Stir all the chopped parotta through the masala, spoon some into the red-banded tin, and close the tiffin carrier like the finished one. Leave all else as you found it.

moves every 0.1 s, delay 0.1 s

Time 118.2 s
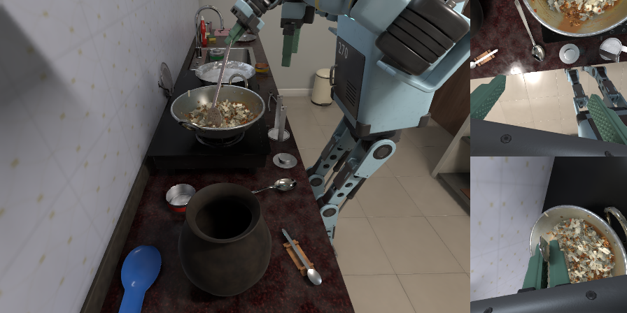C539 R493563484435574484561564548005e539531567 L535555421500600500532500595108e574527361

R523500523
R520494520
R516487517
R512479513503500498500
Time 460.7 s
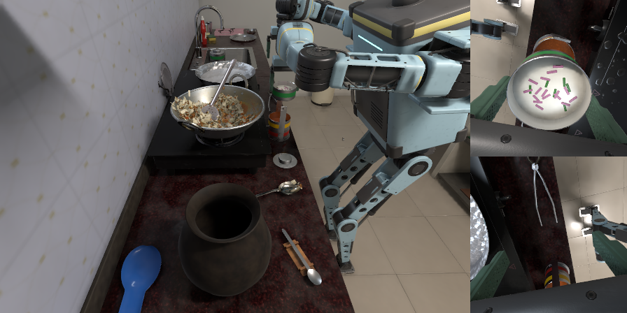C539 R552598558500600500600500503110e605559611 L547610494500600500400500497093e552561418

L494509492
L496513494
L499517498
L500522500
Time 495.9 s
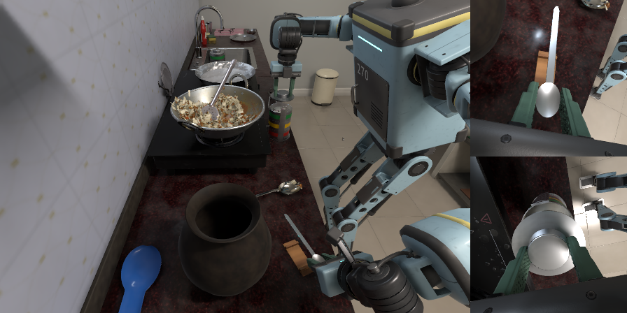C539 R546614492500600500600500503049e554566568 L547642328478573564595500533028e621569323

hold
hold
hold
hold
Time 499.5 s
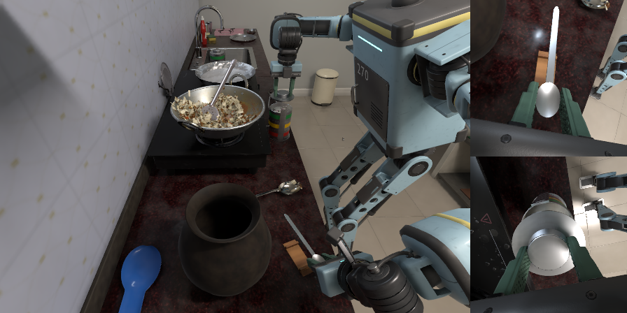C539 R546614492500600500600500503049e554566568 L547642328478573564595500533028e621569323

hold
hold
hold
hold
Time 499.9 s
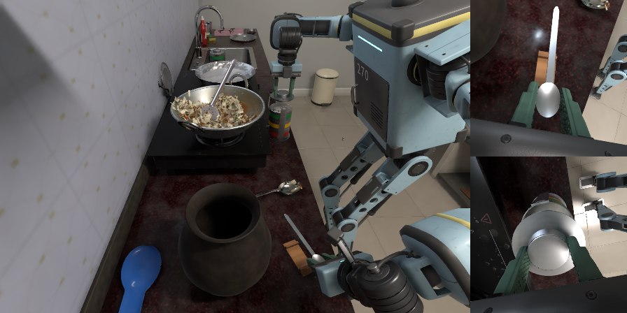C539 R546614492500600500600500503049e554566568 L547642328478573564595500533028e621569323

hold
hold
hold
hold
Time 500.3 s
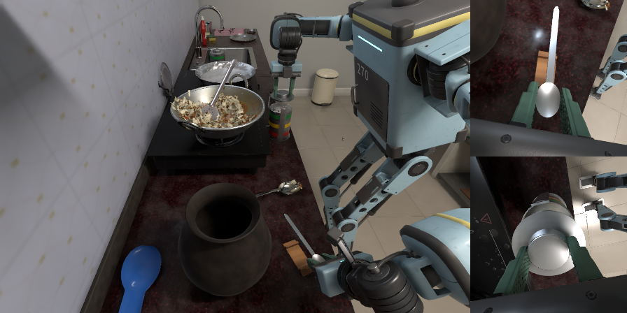C539 R546614492500600500600500503049e554566568 L547642328478573564595500533028e621569323

hold
hold
hold
hold
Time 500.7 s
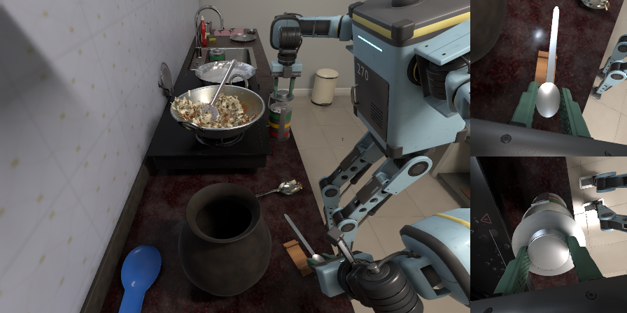C539 R546614492500600500600500503049e554566568 L547642328478573564595500533028e621569323

hold
hold
hold
hold
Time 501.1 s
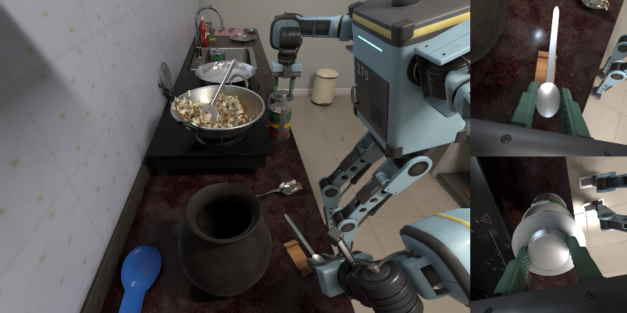C539 R546614492500600500600500503049e554566568 L547642328478573564595500533028e621569323

R500501500 L500499502
R499505501500499501500 L499497509500501500500
R499511502 L498493518500502500500
R499514502 L497489531500504500500
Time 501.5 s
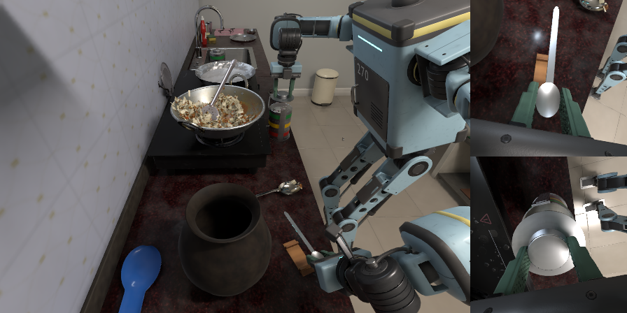C539 R546616492500600500600500504049e554567568 L546641331478573565595500532028e622569323

R500514500 L496486541500505500500
R500514500 L495483546500506500500
R500515500 L495482549501507500500
R500512500 L496483550501506500500
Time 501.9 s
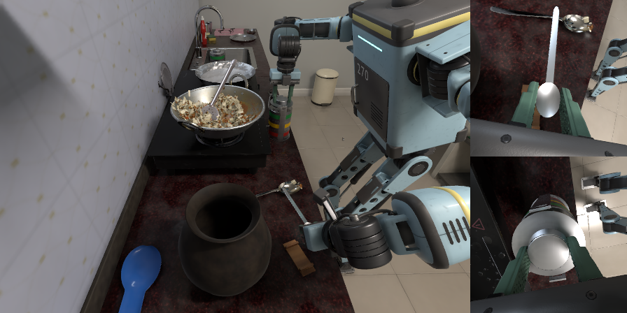C539 R546622492500600500600500504049e555570568 L544635349484573566597500524028e624567323

R500510500 L498483550500506500500
R500509500e500501500 L500484550500506500500
R500508500 L502484550501506500500
L503484550501506500500e489499502
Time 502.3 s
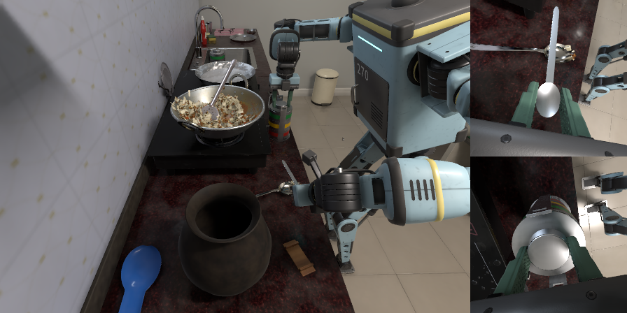C539 R546627492500600500600500504049e555572569 L544628372490573567599499515028e622567323

L505485550500507500500
L505485550500507501500
L506487550500506500500
L506486550501506500500
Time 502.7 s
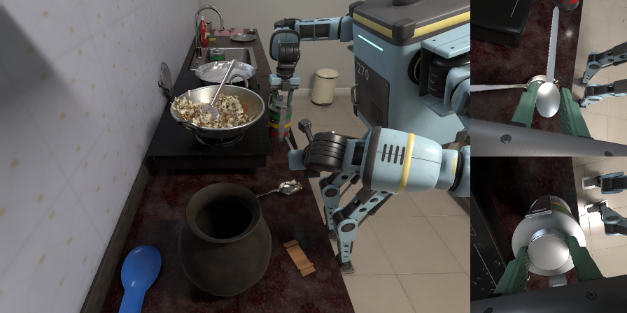C539 R546627492500600500600500504049e555572569 L545621394497573568600500505028e616567324

L506488549501506500500
L504497545500504500500
L502506537500502500500e476505509
L501511528
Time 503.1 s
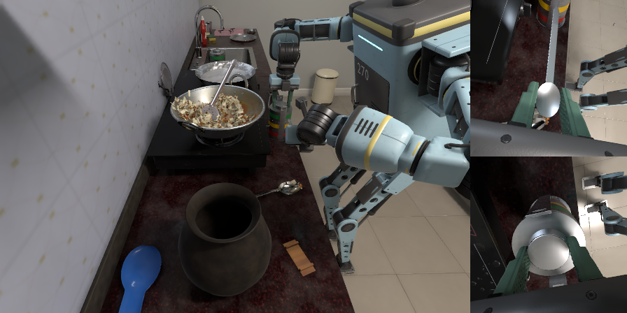C539 R546627492500600500600500504049e555572569 L547618415502573568600500498028e606570328

L500510519
L500506509
hold
hold
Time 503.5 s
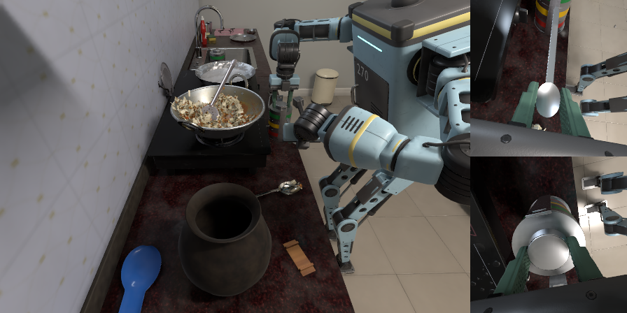C539 R546627492500600500600500504049e555572568 L548622422502573568600500497028e599572330

hold
hold
hold
hold
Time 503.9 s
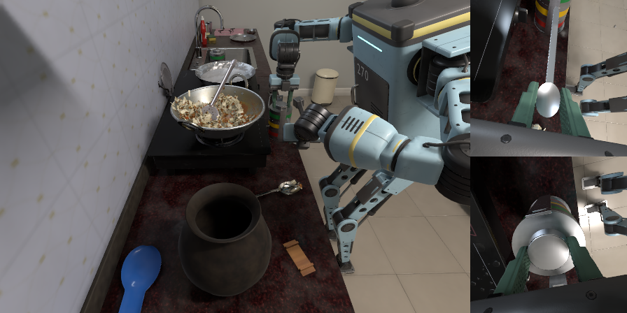C539 R546627492500600500600500504049e555572568 L548622422502573568600500497028e600572330

hold
hold
hold
R500504500
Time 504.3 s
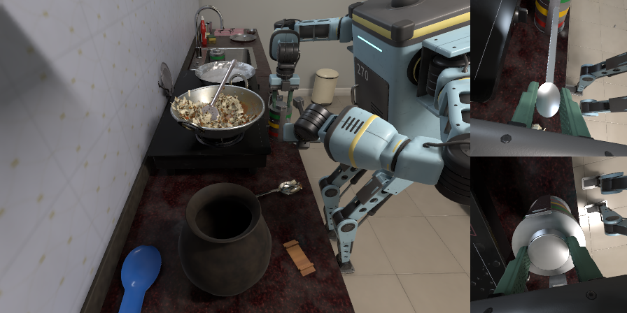C539 R546627492500600500600500504049e555572568 L548622422502573568600500497028e600572330

R500505500
hold
L499500500
hold
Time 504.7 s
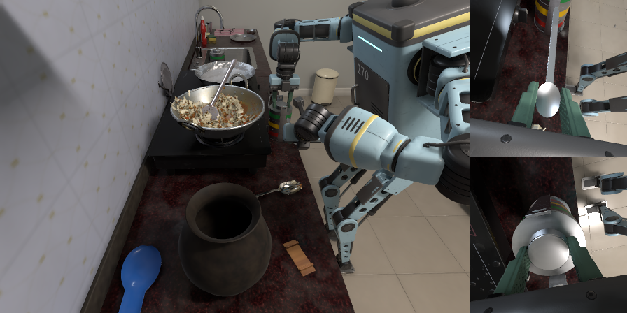C539 R546627492500600500600500504049e555572568 L548622422502573568600500497028e600572330

hold
hold
hold
hold
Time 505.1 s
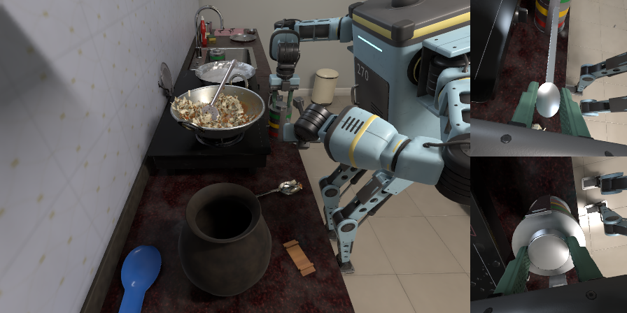C539 R546627492500600500600500504049e555572568 L548622422502573568600500497028e600572330

hold
hold
hold
hold
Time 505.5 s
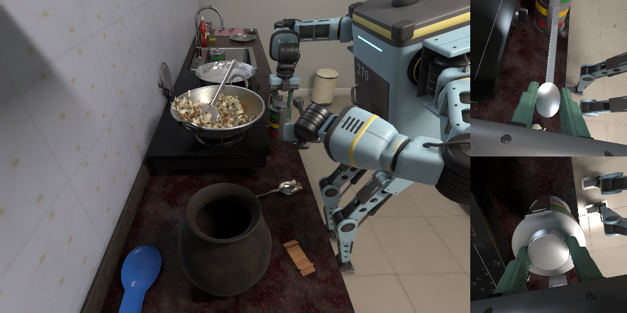C539 R546627492500600500600500504049e555572568 L548622422502573568600500497028e600572330

hold
hold
hold
hold
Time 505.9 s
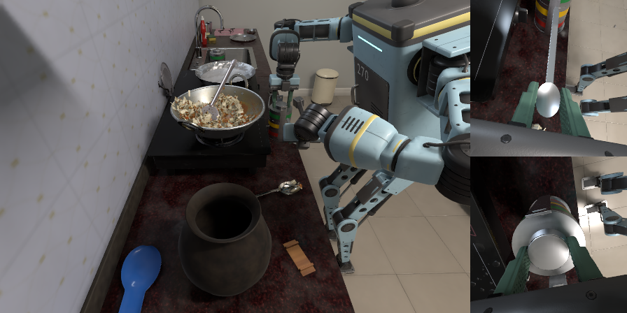C539 R546627492500600500600500504049e555572568 L548622422502573568600500497028e600572330

hold
hold
hold
hold
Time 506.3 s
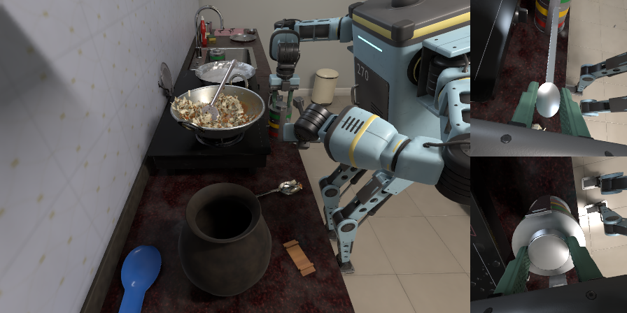C539 R546627492500600500600500504049e555572568 L548622422502573568600500497028e600572330

R499505500
hold
hold
hold
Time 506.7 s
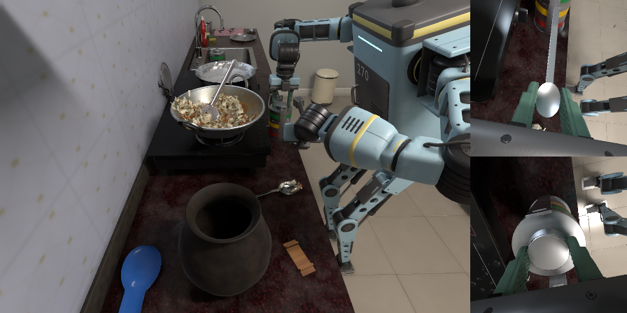C539 R546627492500600500600500504049e555572568 L548622422502573568600500497028e600572330

hold
hold
hold
hold
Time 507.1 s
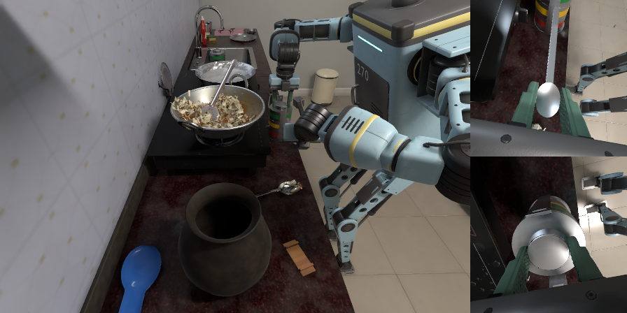C539 R546627492500600500600500504049e555572568 L548622422502573568600500497028e600572330

hold
hold
R500503500
R500501500500500500523
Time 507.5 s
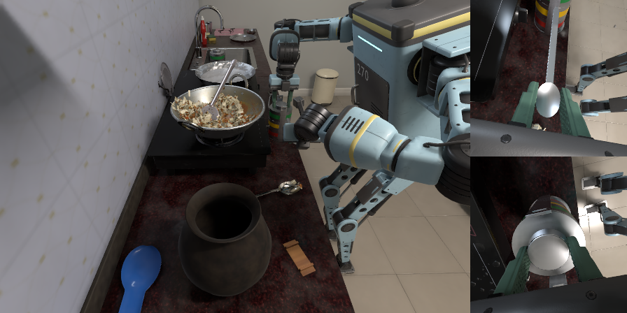C539 R546627492500600500600500504049e555572568 L548622422502573568600500497028e600572330

hold
hold
hold
R500498500
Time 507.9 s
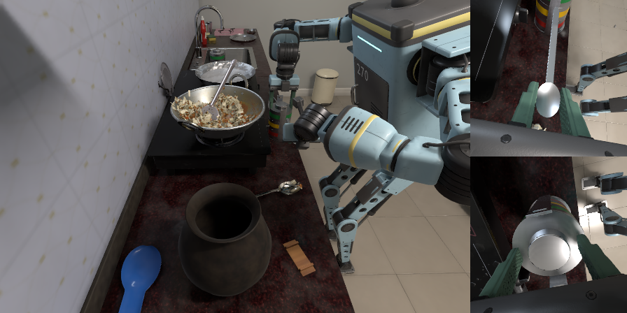C539 R546627492500600500600500504072e555572568 L547622422502573568600500497028e600572330

R500491500
R500482500
R501469501
R502460505500500500506 L500501501
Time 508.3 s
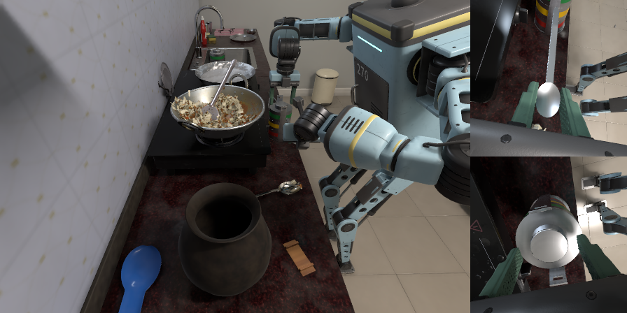C539 R546622492500600500600500504072e555570568 L547622422502573568600500497028e600572330

R504462517 L500501506
R506470531500500500509 L500502511
R508478542 L500503515
R510484547500500500508e531489541 L500503517
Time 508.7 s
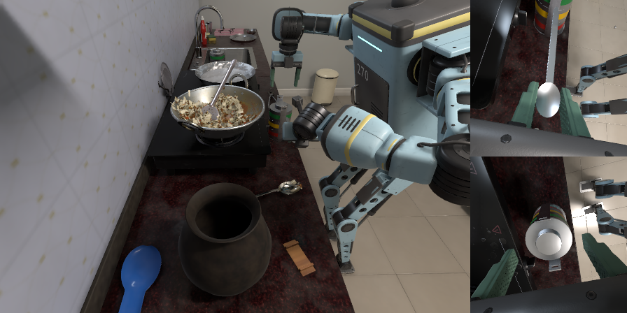C539 R548606502500600500600501504085e558562575 L547623425502573568600500497028e598573331

R510486548 L500502517
R510486547501500500507 L500502516
R510486547 L500503515
R509486547500500499507 L499502512
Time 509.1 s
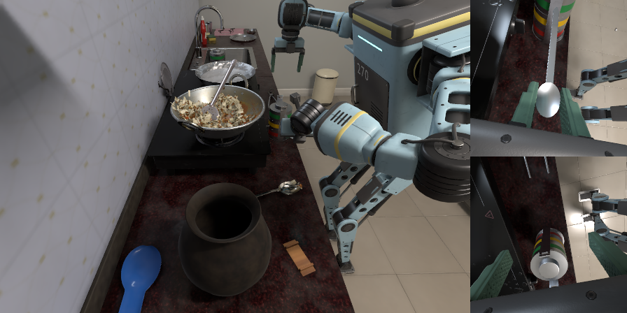C539 R553600523499600500600501504100e573559593 L547624432502573568600499497028e593574334

R509487545 L500501507
R509488541501500500500
R507491531 L500500500
R504494520
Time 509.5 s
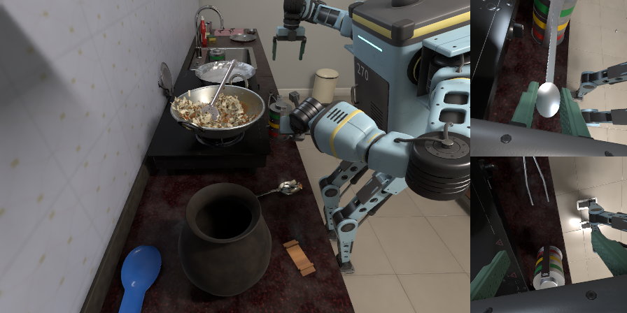C539 R557594542499600500600501504107e592558606 L547624435502573568600500497028e590575336

R501497510
hold
hold
hold
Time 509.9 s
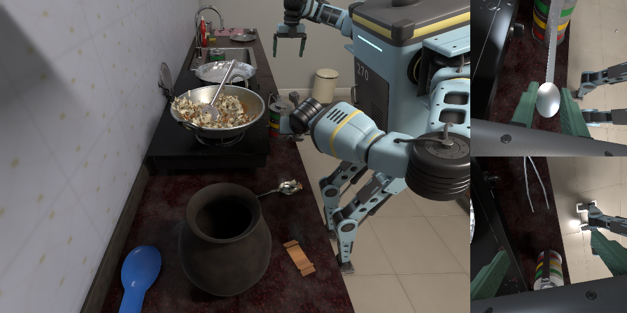C539 R557593546500600500600500504107e597557609 L547624435502573568600499497028e590575336

hold
hold
hold
hold
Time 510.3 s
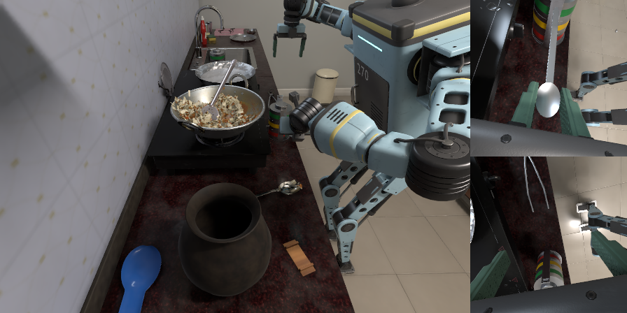C539 R557593546500600500600500504107e597557608 L547624435502573568600500497028e590575336

hold
hold
hold
hold
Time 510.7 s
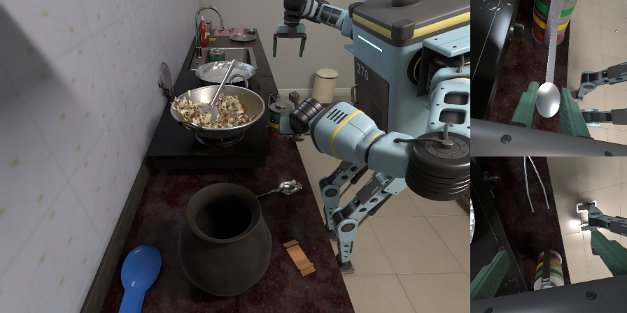C539 R557593546500600500600500504107e597557608 L547624435502573568600500497028e590575336

hold
hold
hold
hold
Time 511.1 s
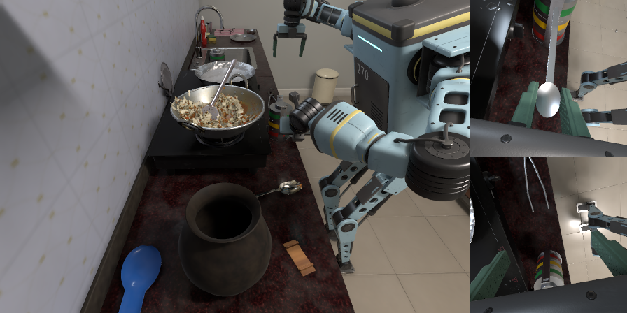C539 R557593546500600500600500504107e597557608 L547624435502573568600500497028e590575336

hold
hold
hold
hold
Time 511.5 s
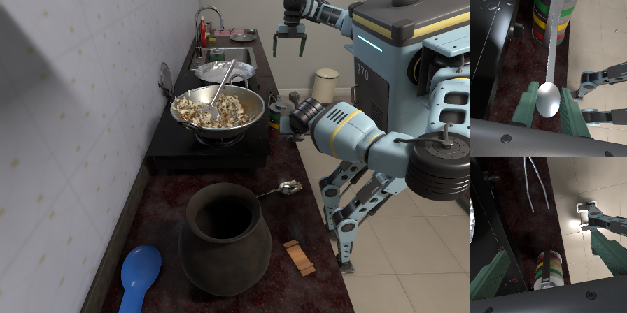C539 R557593546500600500600500504107e597557608 L547624435502573568600499497028e590575336

hold
hold
hold
hold
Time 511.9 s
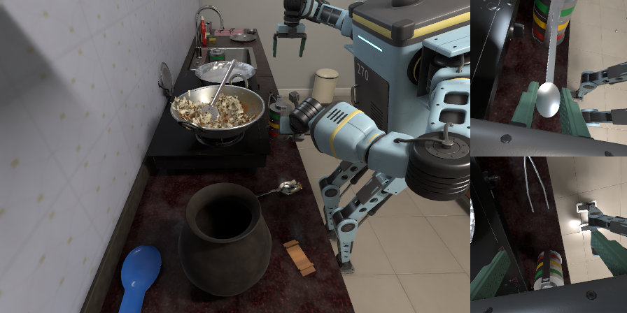C539 R557593546500600500600500504107e597557608 L547624435502573568600499497028e590575336

hold
hold
hold
hold
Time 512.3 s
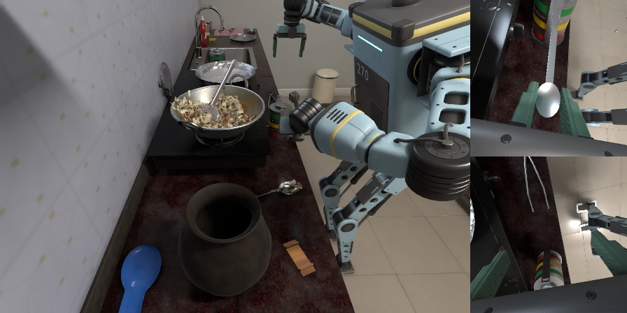C539 R557593546500600500600500504107e597557608 L547624435502573568600499497028e590575336

hold
hold
hold
hold
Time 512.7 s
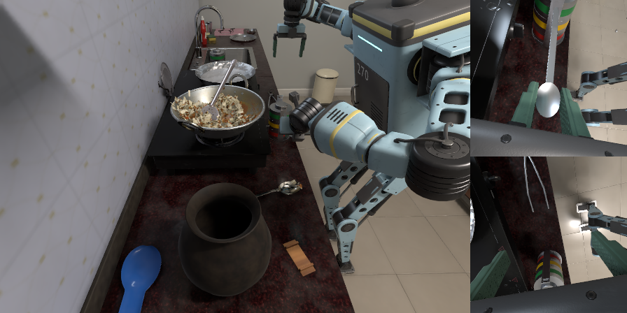C539 R557593546500600500600500504107e597557608 L547624435502573568600499497028e590575336

hold
hold
hold
hold
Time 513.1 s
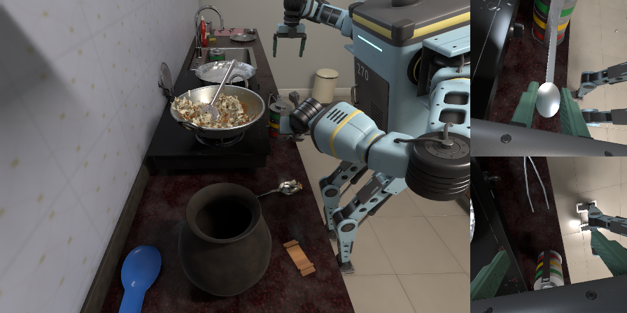C539 R557593546500600500600500504107e597557608 L547624435502573568600499497028e590575336

hold
hold
hold
hold
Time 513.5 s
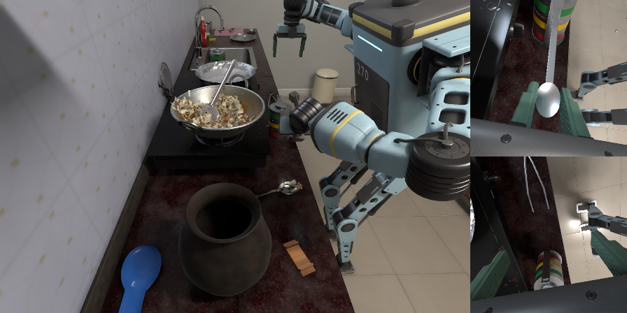C539 R557593546500600500600500504107e597557608 L547624435502573568600499497028e590575336

hold
hold
hold
hold
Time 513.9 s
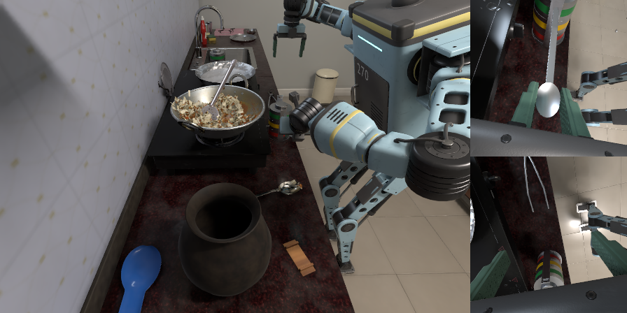C539 R557593546500600500600500504107e597557608 L547624435502573568600499497028e590575336

hold
hold
hold
hold
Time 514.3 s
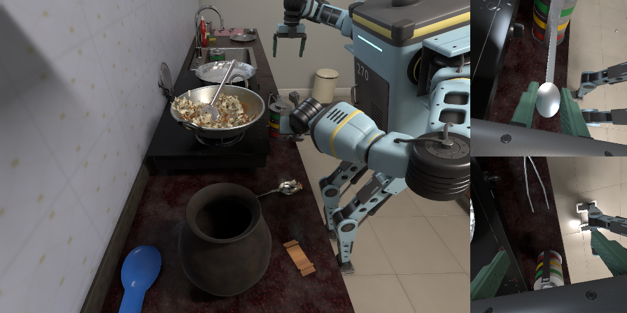C539 R557593546500600500600500504107e597557608 L547624435502573568600499497028e590575336

hold
hold
hold
hold
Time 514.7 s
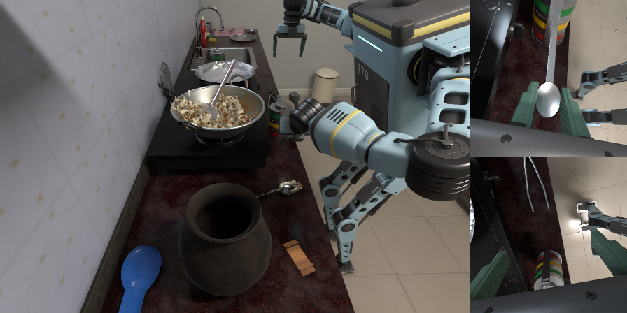C539 R557593546500600500600500504107e597557608 L547624435502573568600499497028e590575336

hold
hold
hold
hold
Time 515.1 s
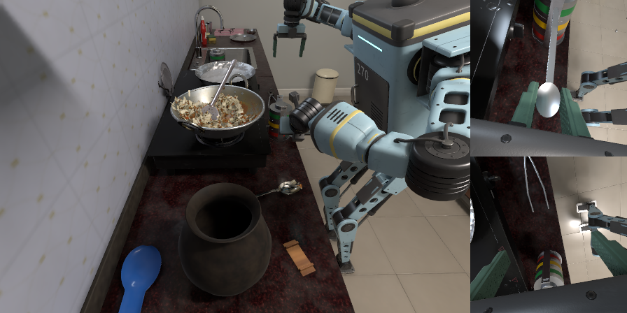C539 R557593546500600500600500504107e597557608 L547624435502573568600499497028e590575336

hold
hold
hold
hold
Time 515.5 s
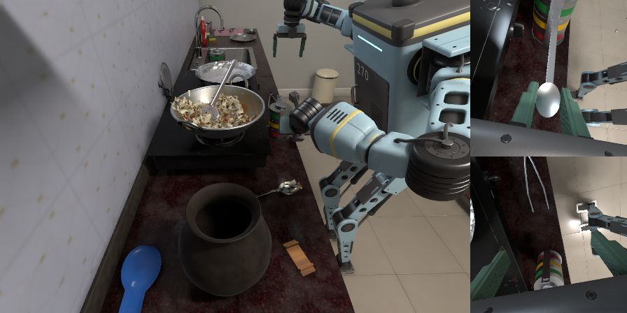C539 R557593546500600500600500504107e597557608 L547624435502573568600499497028e590575336

hold
hold
hold
L500500505501501501500
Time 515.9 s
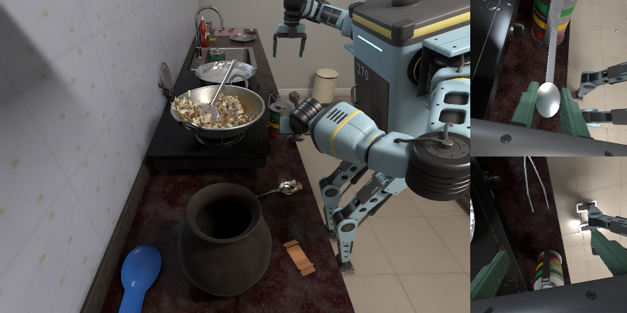C539 R557593546500600500600500504107e597557608 L547624435502573568600499497028e590575336

L499499509503502501500
L499499510502502500500
L500499509
L500500506
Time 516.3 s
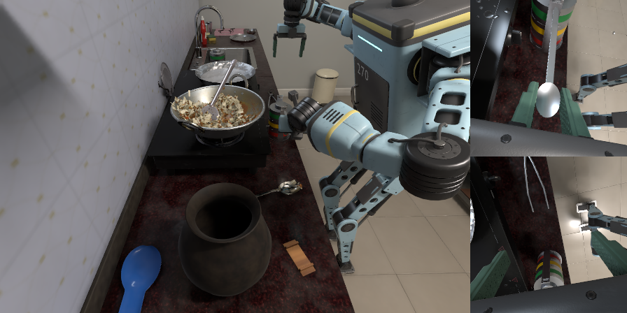C539 R557593546500600500600500504107e597557608 L547624438503572570600500495028e589576337

hold
hold
hold
hold
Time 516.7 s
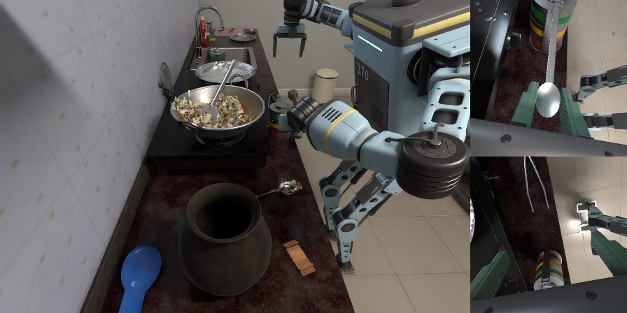C539 R557593546500600500600500504107e597557608 L547624439503572570600500495028e587576338

hold
hold
hold
hold
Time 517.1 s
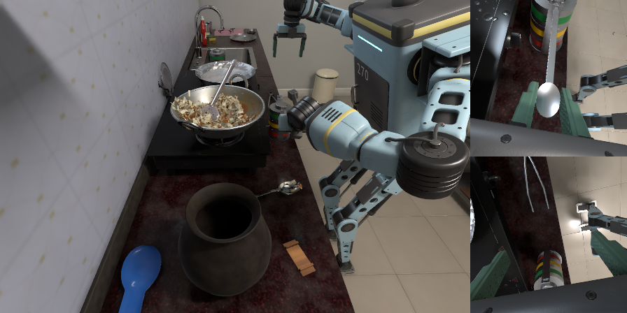C539 R557593546500600500600500504107e597557608 L547624439503572570600500495028e587576338

hold
hold
hold
hold
